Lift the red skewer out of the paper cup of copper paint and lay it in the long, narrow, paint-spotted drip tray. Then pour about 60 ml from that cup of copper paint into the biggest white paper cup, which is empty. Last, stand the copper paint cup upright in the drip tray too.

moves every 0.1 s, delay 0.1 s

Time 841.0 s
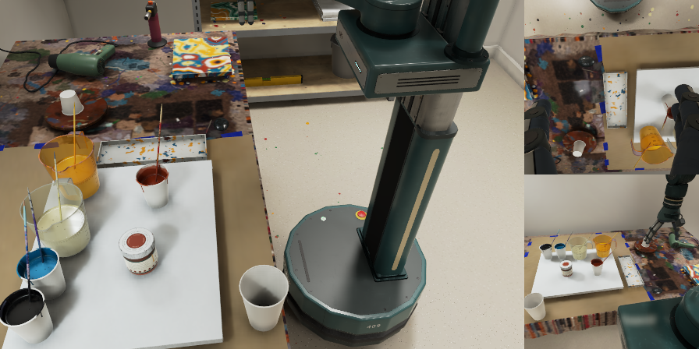C544 R489607500500600500512500401106t500437622i510562623m490562623e539532520

R501500500
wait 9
R501502500
R501507500e500508500
R501515501e500517500
R501522501e500522500
R500527500e498522499
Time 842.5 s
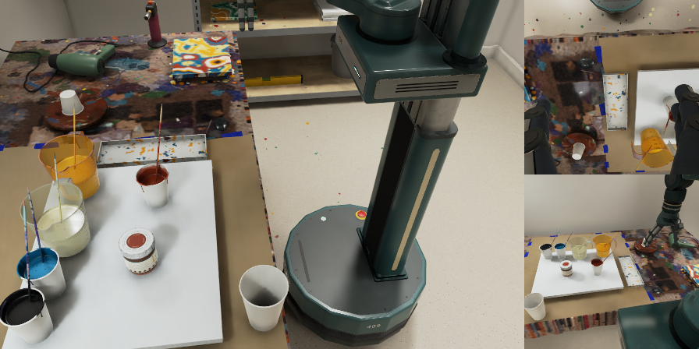C544 R489612500500600500512500401106t500437622i510562623m490562623e539535520

R500525500e499522500
R501521500e500522500
R501520500e501521500
R501520500e500521500
R501520500e500521500
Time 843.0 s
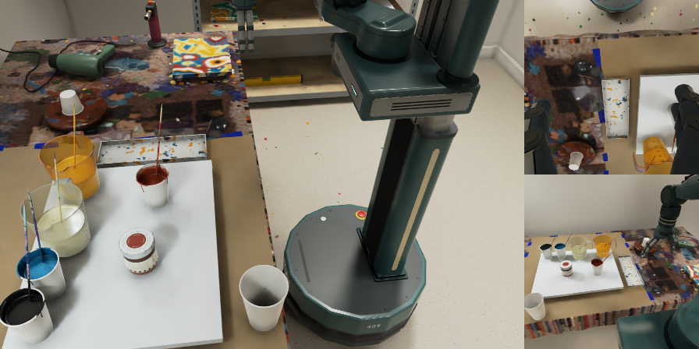C544 R488625500500600500512500401106t500437622i510562623m490562623e539547520

R501519501e501521501
R501514501e502520501
R501506500e502512501
hold
hold
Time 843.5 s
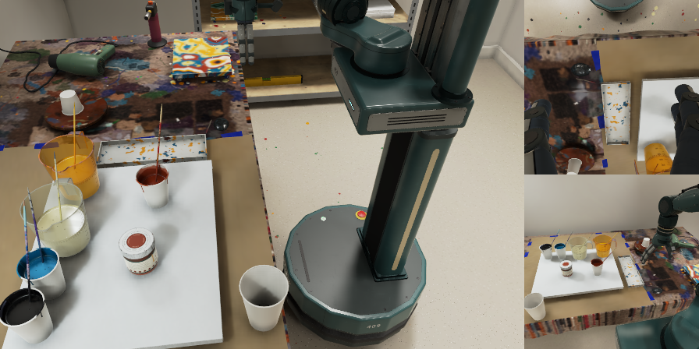C544 R489632500500600500512500401106t500437622i510562623m490562623e539557520

hold
hold
R497498495503496499500t500503500i500497500m500497500
R492494489507492498500t500512500i500489500m500489500
R485490480513486498500i500489500m500489500
R481488472517480497500t500510499i500490499m500490499
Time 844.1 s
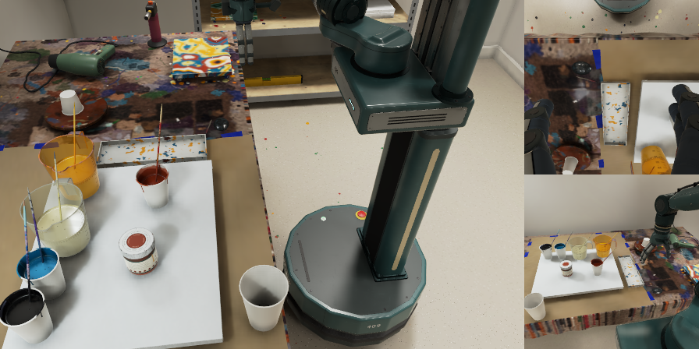C544 R487631498501600505518504402102t500441623i510558624m490558624e536557517

R478489468519478496500t500507499i500490499m500490499
R478491468520478495500t500506500i500489496m500489496
R479494469520477496500t500506500i500488491m500488491
R479498470520477496500t500506498i500487487m500487487
R480503470520477496500t500507495i500489490m500489490
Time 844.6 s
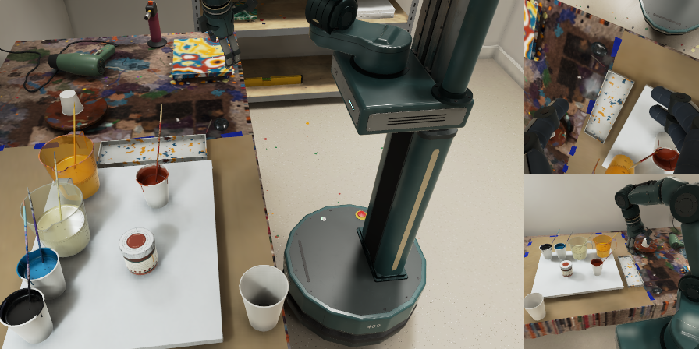C544 R474625480499591542559535427067t500455622i510537617m490537618e517564491

R480508470519477496500t500508491i500489494m500489494
R479513470519477496500t500509489i500490498m500490498
R479518471519478496500t500510490i500494499m500494499
R480524471519478496500t500509494i500495499m500495499
R480528471519477497500t500507498i500497500m500497500
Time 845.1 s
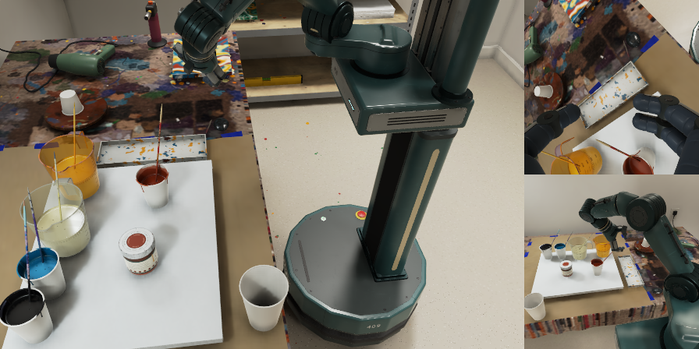C544 R463630466485573567582547468041t500468611i510523609m490523609e509574470

R480532472519476497500t500506500
R480535472519477496500t500506500i500501500m500501500
R481536474518478496500t500508499i500498499m500498499
R483535477516480497500t500503500i500499500m500499500
R487526484512485498500t500502499i500496499m500496499
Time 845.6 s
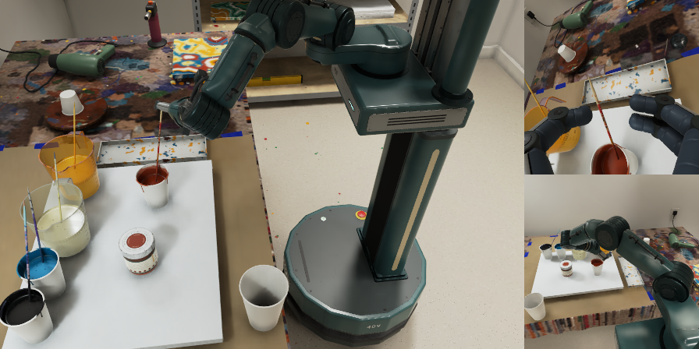C544 R451649449456547577588541525026t500480608i510520609m490520609e505598446

R493516491507491498500t500506496i500492497m500492497
R497507497503495499500t500499500i500501500m500501500
R500502500i500503501m500503501
hold
hold
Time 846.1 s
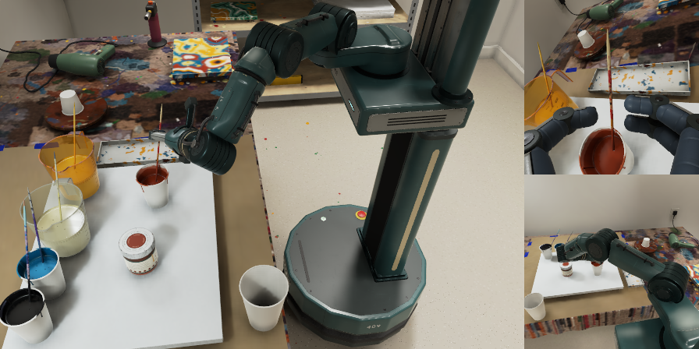C544 R448655444448540576585536540023t500481607i510518608m490518608e505603443

hold
hold
R502498502
hold
R501499502
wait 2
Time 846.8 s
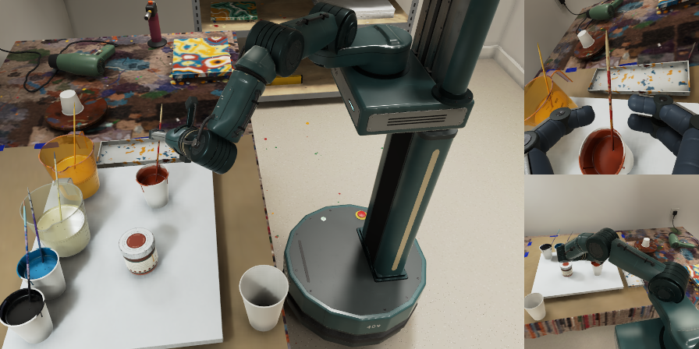C544 R448655445448540575585536539026t500479608i510520609m490520609e506602443

R499501504t500506500i500496500m500496500
R497503508i500495500m500495500
R493505513
R490507517t500504498i500497499m500497499
R489509519t500500501i500499500m500499500
R489509518t500502498i500496498m500496498
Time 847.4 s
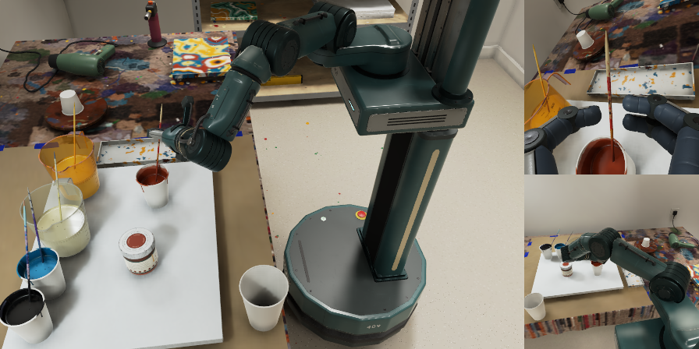C544 R444658449448540575585536539016t500485607i510515609m490515609e503603445

R492506514t500508495i500491496m500491496
R495504510t500502499i500498500m500498500
Rt500497502i500503502m500503502
R500500503
hold
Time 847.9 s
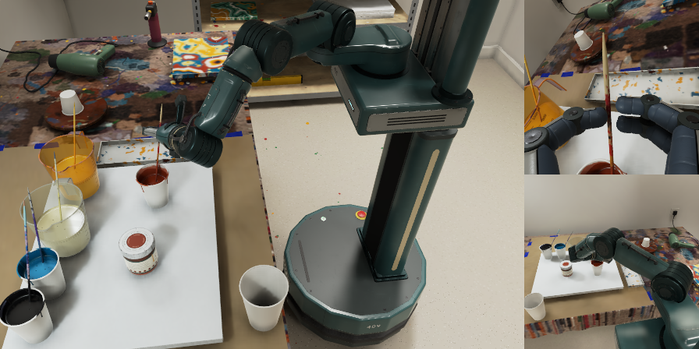C544 R440661455448540575585536539011t500487607i510512608m490512608e500604449

hold
Rt500506500i500495500m500495500
Ri500495500m500495500
Rt500505500i500495500m500495500
Rt500503500i500495500m500495500
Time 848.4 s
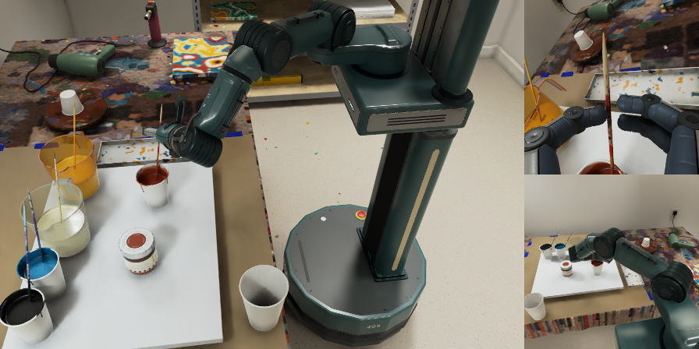C544 R440661455448540575585536539006t500490608i510510609m490510609e500605449

Rt500502500i500495500m500495500
Rt500503500i500495500m500495500
Rt500501500i500496500m500496500
Rt500500499i500500499m500500499
Rt500501498i500499498m500500498
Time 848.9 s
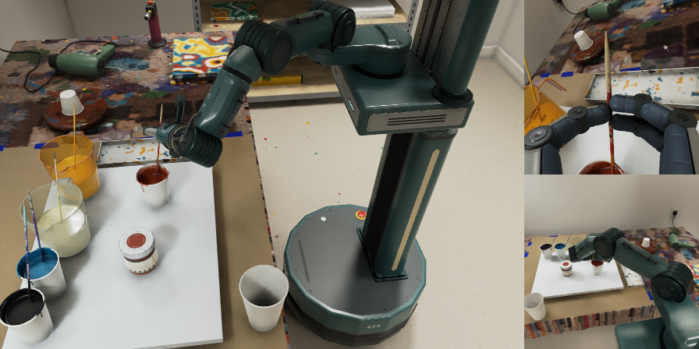C544 R440661455448540575585536539000t500491608i510505609m490505609e500604449

Rt500503498i500498499m500498499
hold
hold
R501493502e501499503
R501484503e502493506
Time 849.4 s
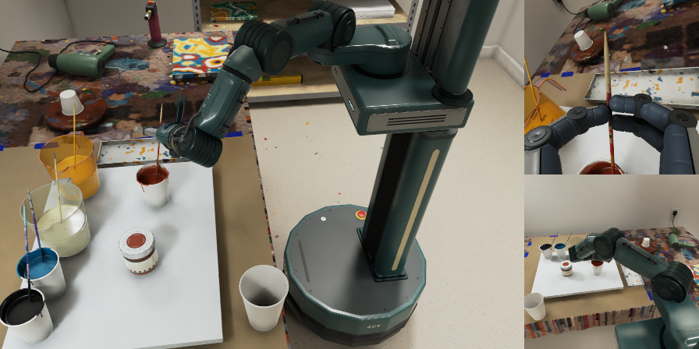C544 R440660455448540575585536539000t500492608i510505609m490505609e500604449

R502471504
R503461505
R503454506500501500500
R504454509499503501500
R508465516493509503500
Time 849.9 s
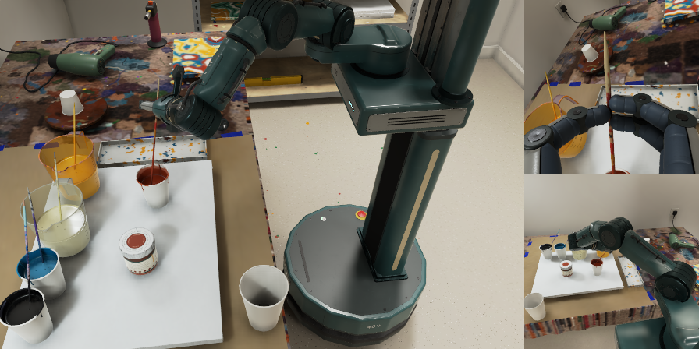C544 R441640458449541576585537538000t500492608i510505609m490505609e503591455

R512478523487516505500
R514491526484521506500
R514500526483523506500
R512507526482523506500
R510510526482523506500
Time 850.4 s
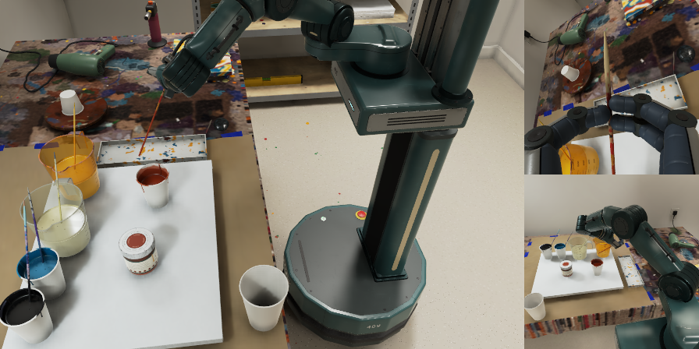C544 R447636469469557577587549499000t500492608i510505609m490505609e503583463

R508515525482523506500
R505520523482523507500
R501525523482523507500
R497530523482522506500e488508526
R494536522482522506500
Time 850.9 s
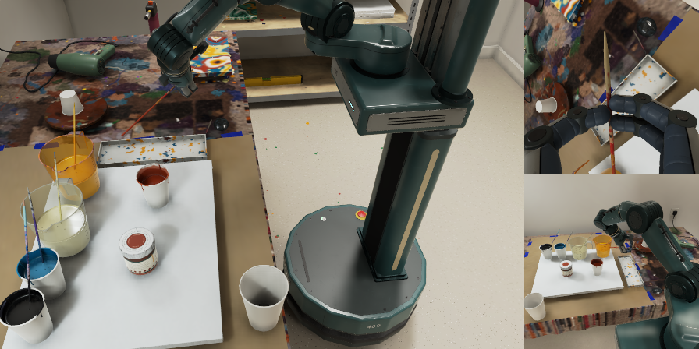C544 R450647481491578562569550447000t500492608i510505609m490505609e499581475

R491541522482522506500
R488545522482522506500
R486547521483521506500
R485549521484520506500
R485548520485519506500
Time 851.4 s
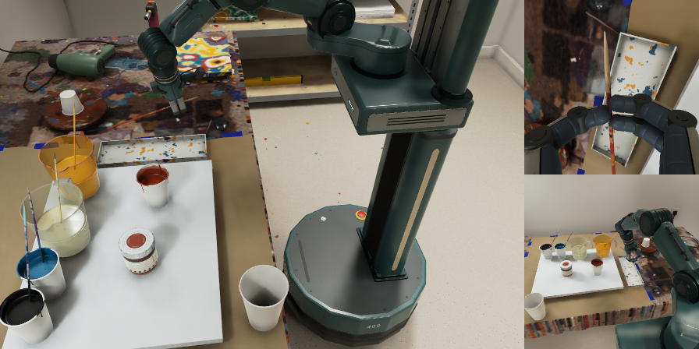C544 R443671491502593536535533412000t500492608i510505609m490505609e490590489

R489544516487515505500
R492540512491510504500
R495536507495506503500
R498532503497503501500
R500525502498501501500
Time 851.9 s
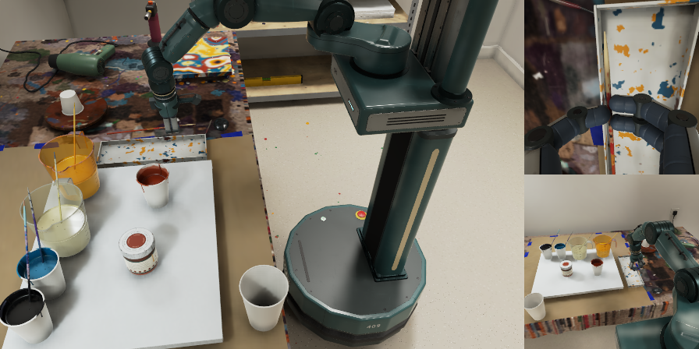C544 R438696498502598518513518403000t500492608i510505609m490505609e483606497

R501517501
R501508500
R501502500500500500500
R501499501
hold
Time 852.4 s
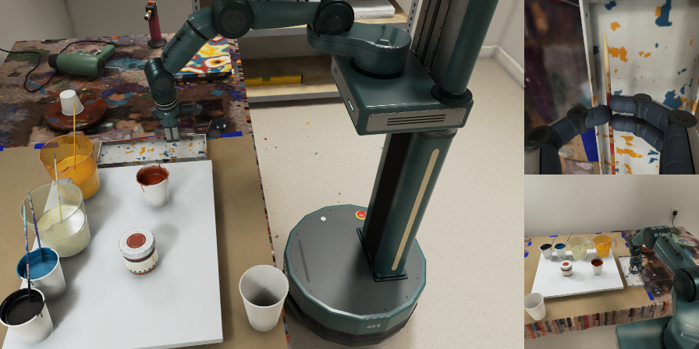C544 R438701498502598518513517402000t500492608i510505609m490505609e482610497

R501500501
R502505501
R502510501
R501513500
R501513500e500515501
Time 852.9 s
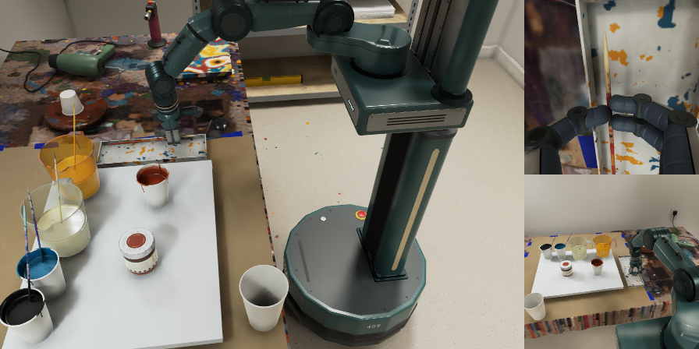C544 R438704498502598518513517402000t500492608i510505609m490505609e481613497

R501507500
R501502501
hold
hold
hold
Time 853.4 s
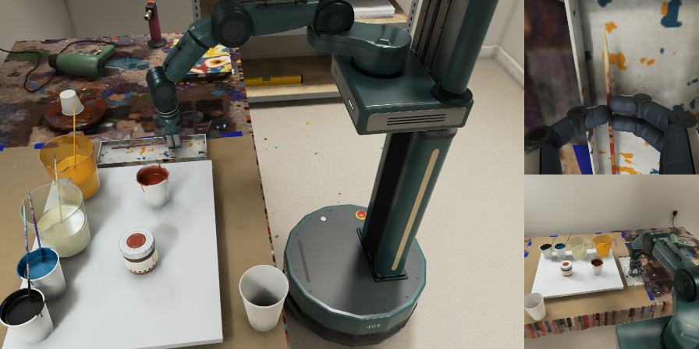C544 R438707498502598518513517402000t500492608i510505609m490505609e482615497

hold
Rt500502499i500499499m500499499
Rt500501500i500499500m500499500
Rt500498500i500502500m500502500
Rt500497500i500503500m500503500
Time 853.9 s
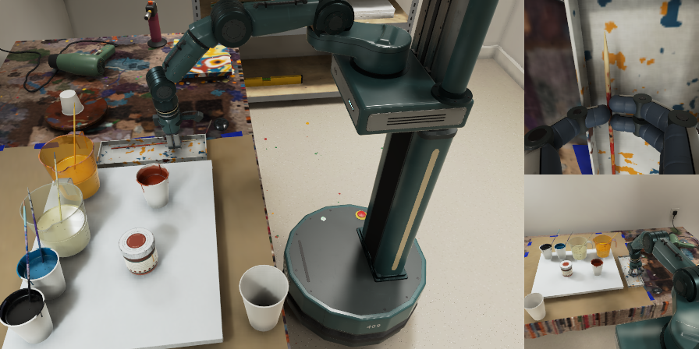C544 R438707498502598518513517402000t500492608i510505609m490505609e482615497

Rt500494500i500507500m500507500
Ri500507500m500507500
Rt500497500
hold
hold
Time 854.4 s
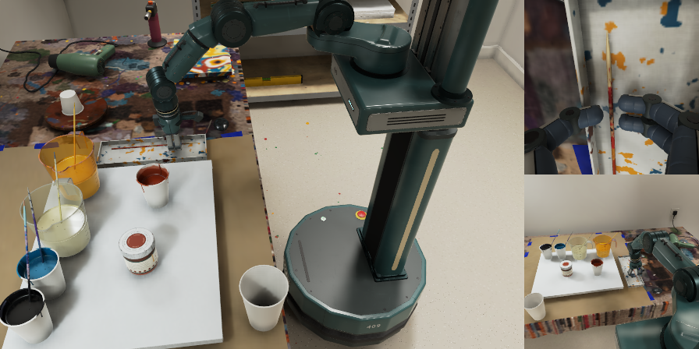C544 R438707498502598518513517402012t500486608i510512609m490512609e482615497

hold
hold
hold
R501493500t500493500i500508500m500508500
R501486500t500485500i500516500m500516500
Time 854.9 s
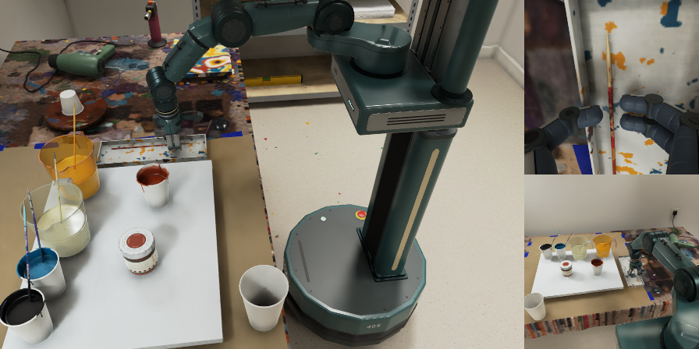C544 R438706498502598518513517402016t500484608i510514609m490514609e482614497

R501475499t500481505i500523508m500523508
R503465498499502499500t500479512i500523513m500523513
R508461494496507497500t500474512i500526511m500526511
R514463488493513495500t500478508i500522506m500522506
R519470484490519492500t500484503
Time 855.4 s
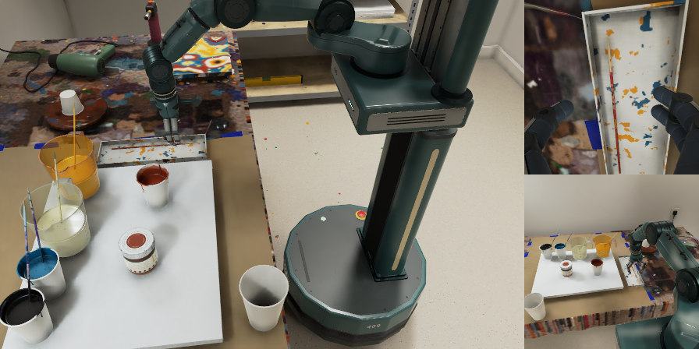C544 R441689494507599512503512401086t500450621i510551623m490551623e484601499

R522476482488522490500t500492501
R521479480487523490500
R518480479487523490500
R516482478487523489500
R514483476486523489500
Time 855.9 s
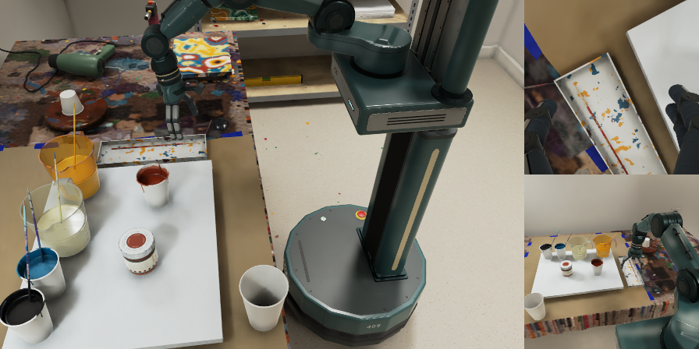C544 R450678484523596486467494406100t500442622i510557623m490557623e486594501

R510484476486523490500
R507486477486523490500
R504490477486523489500
R502493477486522489500
R498496477486522490500
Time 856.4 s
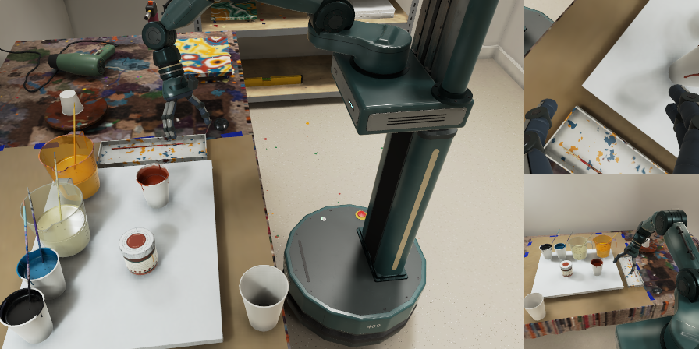C544 R454671469527582449426484435100t500442622i510557623m490557623e486592504

R495498479485522490500
R492501481485522490500
R489504483485522490500
R485507486484522490500
R483509488484522491500
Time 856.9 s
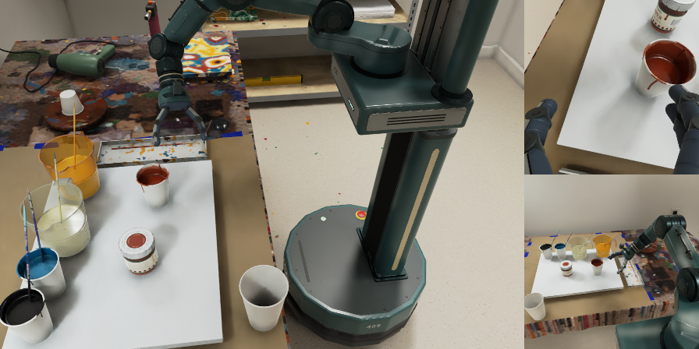C544 R449672459516562423405487470100t500442622i510557623m490557623e484597506

R481511491484521491500
R480512494485520492500
R484509496488516494500
R490506497492511496500
R495503499496506498500
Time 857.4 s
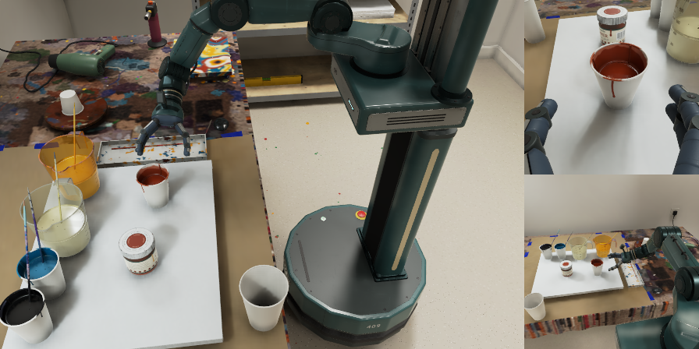C544 R439677454493538408400500507100t500442622i510557623m490557623e481612508

hold
hold
hold
hold
hold
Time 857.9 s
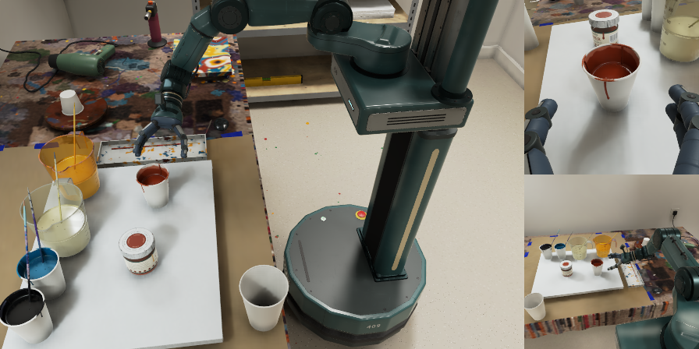C544 R438677454492538408400500509100t500442622i510557623m490557623e481612508

R502499500
R502499499
hold
hold
hold
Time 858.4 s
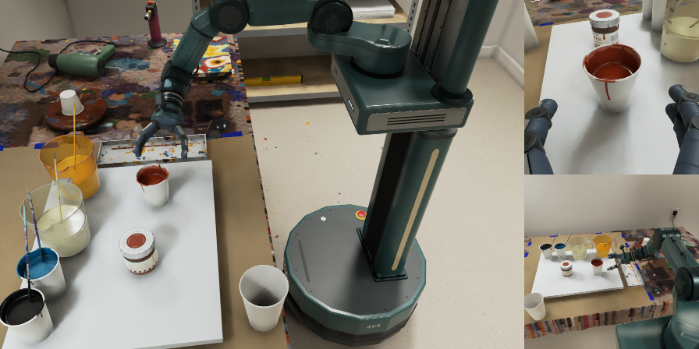C544 R438677454492538408400500509100t500442622i510557623m490557623e481612508

hold
Rt500498500i500502500m500502500
Rt500496500i500504500m500504500
Rt500495500i500505500m500505500
Rt500496500
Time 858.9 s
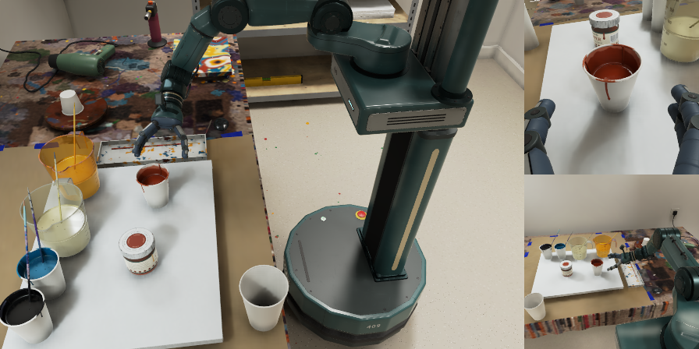C544 R438677454492538408400500509106t500438622i510561623m490561623e481612508

hold
hold
hold
hold
R500503495t500509500i500492500m500491500
